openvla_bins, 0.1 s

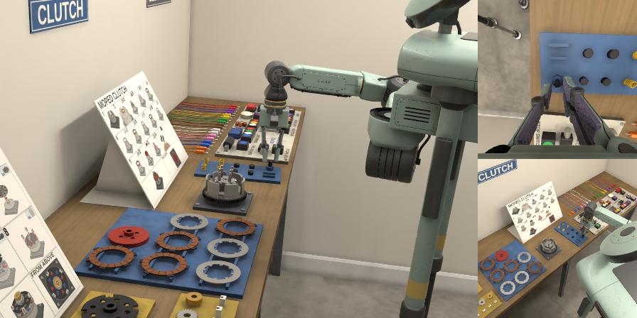R 96 -11 1766, -6 95 32, -100 -8 4, 20. Base. Camera 1426, 6 -94 -32

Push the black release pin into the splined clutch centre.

128 128 128 128 128 128 43 128 128 128
